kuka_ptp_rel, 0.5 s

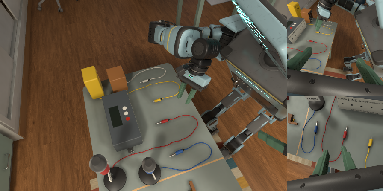R joints 133 34 -65 122 -92 101 75, 463 -95 170, 41 16 -90, 23 -97 -7, 30. L joints 110 50 -22 114 -47 91 -22, 372 183 295, -8 -83 -55, -98 17 -11, 110. Torso joints 295. Camera 777 170 783, -25 -49 -83, -85 52 -5

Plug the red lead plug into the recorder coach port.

R: PTP_REL {A1 4.56, A2 -5.45, A3 -17.51, A4 1.98, A5 -9.73, A6 -0.96, A7 24.36}
L: PTP_REL {A1 0.81, A2 -0.20, A3 -0.08, A4 -0.32, A5 0.14, A6 0.20, A7 0.35}
SET_torso({t1 -3.5})
